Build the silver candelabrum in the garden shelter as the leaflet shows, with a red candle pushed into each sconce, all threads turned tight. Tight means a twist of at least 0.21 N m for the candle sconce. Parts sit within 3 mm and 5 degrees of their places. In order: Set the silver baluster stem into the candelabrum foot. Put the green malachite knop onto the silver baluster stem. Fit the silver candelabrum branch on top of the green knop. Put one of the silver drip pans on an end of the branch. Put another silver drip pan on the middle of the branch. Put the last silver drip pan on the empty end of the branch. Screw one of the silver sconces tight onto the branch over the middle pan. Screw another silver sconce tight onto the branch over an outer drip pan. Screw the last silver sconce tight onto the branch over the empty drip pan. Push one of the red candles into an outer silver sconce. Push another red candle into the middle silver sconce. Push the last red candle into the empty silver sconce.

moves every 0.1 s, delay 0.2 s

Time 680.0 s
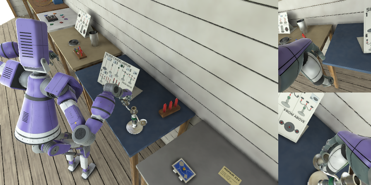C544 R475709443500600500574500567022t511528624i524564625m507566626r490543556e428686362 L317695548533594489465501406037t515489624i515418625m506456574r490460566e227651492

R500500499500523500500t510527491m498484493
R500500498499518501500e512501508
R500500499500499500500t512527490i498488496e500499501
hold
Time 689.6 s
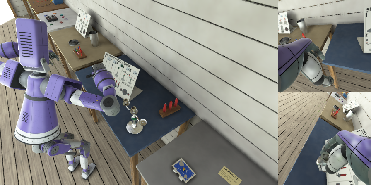C544 R419701485501600500455500589024t515528624i524566625m506567625r490543556e459669398 L318695548533594489465501406037t515489624i515418625m506456574r490460566e227651492

R499448499499508501500
R498448499499508500500
R497448498500508500500
R496447496500509500500
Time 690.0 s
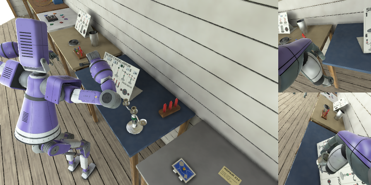C544 R418678485500600500468500595024t515528624i524566625m506567625r490543556e460659403 L318695547533594489465501406037t515489624i515418625m506456574r490460566e227651492

R494453493500509500500t499506499i499498499m500495499e495474510
R490464489500508500500t499507498i499497499m500495498
R489482489500506500500t500508498i499496499m500494498
R492506493500503500500t500508498i500497499m500495498
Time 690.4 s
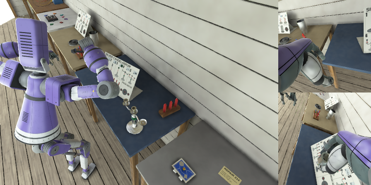C544 R417656483500600500480500598024t515528624i524567625m506567625r490543556e458646407 L318695547533594489465501406037t515489624i515418625m506456574r490460566e227651492

R496517496t500507499i500498500
hold
hold
R500500500
